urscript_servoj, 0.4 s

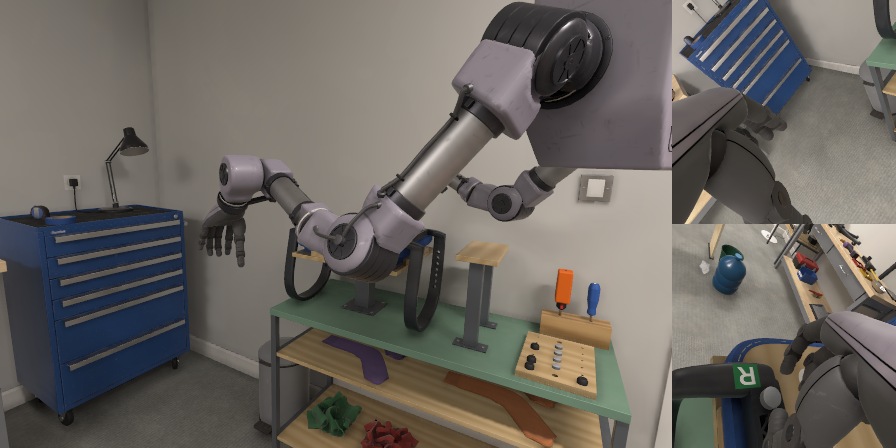R joints 40 0 75 37 -100 -64, 610 -160 1039, 2 2 -100, 25 97 3, 20, tips 15 22 109, 23 71 110, 5 43 74, -11 40 66, -27 38 60. L joints 24 24 90 24 -77 0, 594 424 1038, 0 0 -100, -100 0 0, 96, tips 15 12 123, 26 -105 124, 5 -106 125, -16 -106 122, -40 -102 103. Torso joints 585. Base. Camera -222 715 1263, 80 -58 -17, -58 -81 2
servoj([0.6988, -0.0067, 1.3040, 0.6513, -1.7488, -1.1167]) # right
rq_move(203) # right
set_thumb([0.015, 0.022, 0.109]) # right
set_index([0.023, 0.071, 0.110]) # right
set_middle([0.005, 0.043, 0.074]) # right
set_ring([-0.011, 0.040, 0.066]) # right
set_little([-0.027, 0.038, 0.060]) # right
servoj([0.4148, 0.4243, 1.5746, 0.4240, -1.3423, 0.0028]) # left
rq_move(0) # left
set_thumb([0.015, 0.012, 0.123]) # left
set_index([0.026, -0.105, 0.124]) # left
set_middle([0.005, -0.106, 0.125]) # left
set_ring([-0.016, -0.106, 0.122]) # left
set_little([-0.040, -0.102, 0.103]) # left
set_torso([0.585])
set_base([0.000, 0.000, 0.0000])

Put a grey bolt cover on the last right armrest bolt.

servoj([0.4777, 0.0600, 1.7513, 0.5890, -1.7373, -0.8829]) # right
rq_move(202) # right
set_little([-0.027, 0.038, 0.059]) # right
set_base([0.000, 0.000, -0.0001])
